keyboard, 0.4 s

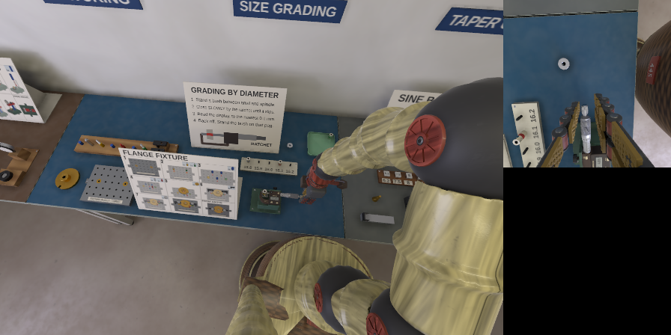R 210 834 259, -1 100 -1, -11 -1 -99, 26. Camera 941, 0 91 42, 100 0 0

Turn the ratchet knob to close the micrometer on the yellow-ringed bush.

> a1 f18 s5
